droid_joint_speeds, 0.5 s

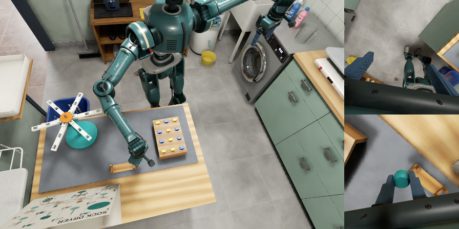R joints 69 64 -78 65 -96 81 -26, 488 -513 98, -2 -1 -100, 46 -89 0, 30. L joints 139 53 -110 92 120 -109 39, 415 301 463, 0 0 -100, 0 -100 0, 110. Torso joints 480. Base. Camera 760 -591 1070, -35 34 -87, 59 80 7

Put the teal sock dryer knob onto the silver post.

[0.19, 0.67, 0.13, 0.51, 0.06, 0.47, -1.04, 1.00, 0.00, 0.00, 0.00, 0.00, 0.00, 0.00, 0.00, 0.00, 0.000, 0.000, 0.000, 0.000]
